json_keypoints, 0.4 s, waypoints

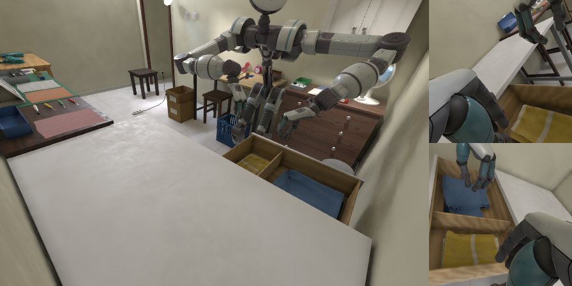R 572 170 274, -1 0 -100, 58 81 0, 36, tips 21 30 153, 30 87 154, 6 86 154. L 565 448 251, 22 -11 -97, -77 59 -24, 8, tips 22 -41 153, 30 -69 155, 6 -71 155. Base. Camera 1441 705 736, -65 -52 -55, -65 76 5
{"right": {"points": [572.8, 170.1, 394.4, 555.5, 147.2, 274.5, 588.2, 193.1, 274.2], "thumb": [21.4, 29.6, 153.0], "index": [29.7, 86.6, 154.3], "middle": [5.9, 86.1, 154.0]}, "left": {"points": [538.4, 460.8, 366.9, 554.4, 456.1, 247.3, 576.1, 439.6, 254.1], "thumb": [21.8, -41.4, 152.9], "index": [29.5, -69.2, 155.0], "middle": [6.2, -70.7, 154.6]}, "base": [0.0, 0.0, 0.000]}

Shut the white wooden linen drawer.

{"right": {"points": [572.4, 170.2, 394.6, 555.3, 147.2, 274.7, 587.9, 193.0, 274.5], "thumb": [21.3, 29.3, 153.0], "index": [29.9, 86.6, 154.4], "middle": [6.0, 86.6, 154.0]}, "left": {"points": [468.2, 453.0, 354.7, 502.2, 440.0, 239.9, 518.9, 431.8, 247.6], "thumb": [21.3, -48.3, 153.2], "index": [29.5, -65.0, 154.9], "middle": [6.2, -64.0, 154.6]}}
